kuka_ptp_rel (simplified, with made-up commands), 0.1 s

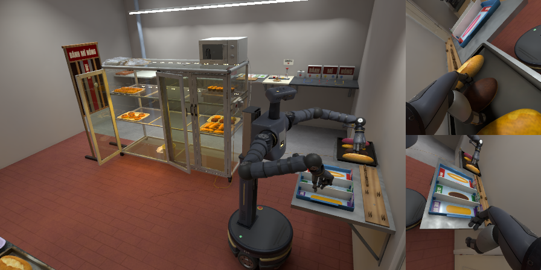R joints 88 84 -66 97 122 -88 -49, 432 -402 187, 0 0 -100, 38 93 0, 24, tips 15 27 124, 24 66 126, 7 66 125, -10 40 65, -21 39 59. L joints 81 68 -84 72 124 -76 -90, 542 420 25, 13 1 -99, -8 100 0, 75, tips 15 -2 124, 24 -92 126, 6 -91 125, -10 -40 66, -21 -39 60. Torso joints 649. Base. Camera 564 -1518 959, -53 73 -42, 82 57 -5

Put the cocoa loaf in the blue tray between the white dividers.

R: GRIP(23.4)
L: PTP_REL {A1 -0.03, A2 -0.06, A3 0.01, A4 -0.13, A5 0.01, A6 -0.02, A7 -0.09}
L: GRIP(75.1)
